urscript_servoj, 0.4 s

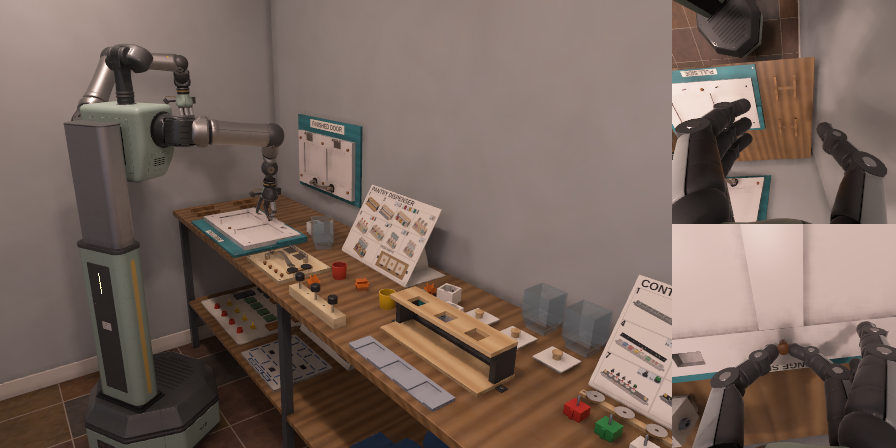R joints 84 41 -108 82 -64 0 73, 573 -267 877, 2 7 -100, 51 86 7, 9, tips 0 -15 145, 23 85 141, 0 12 146, -23 85 141. L joints 140 19 -133 83 -76 49 12, 577 191 1272, -1 0 -100, 63 77 -1, 76, tips 0 48 145, 23 -46 147, 0 -46 146, -23 -46 147. Torso joints 823. Base. Camera -1369 -1562 1619, 85 42 -32, 44 -90 0
servoj([1.4583, 0.7153, -1.8795, 1.4361, -1.1124, 0.0033, 1.2654]) # right
rq_move(236) # right
set_thumb([0.000, -0.015, 0.145]) # right
set_index([0.023, 0.085, 0.141]) # right
set_middle([0.000, 0.012, 0.146]) # right
set_ring([-0.023, 0.085, 0.141]) # right
servoj([2.4398, 0.3246, -2.3178, 1.4414, -1.3250, 0.8585, 0.2177]) # left
rq_move(101) # left
set_thumb([0.000, 0.048, 0.145]) # left
set_index([0.023, -0.046, 0.147]) # left
set_middle([0.000, -0.046, 0.146]) # left
set_ring([-0.023, -0.046, 0.147]) # left
set_torso([0.823])
set_base([0.000, 0.000, 0.0000])

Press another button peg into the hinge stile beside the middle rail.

servoj([1.4513, 0.7122, -1.8806, 1.4291, -1.1064, 0.0014, 1.2619]) # right
rq_move(254) # right
set_thumb([0.000, -0.011, 0.144]) # right
set_middle([0.000, 0.006, 0.144]) # right
set_ring([-0.023, 0.085, 0.142]) # right
servoj([2.4393, 0.3238, -2.3183, 1.4400, -1.3250, 0.8590, 0.2171]) # left
rq_move(100) # left
set_thumb([0.000, 0.048, 0.144]) # left
set_base([0.000, 0.000, 0.0002])
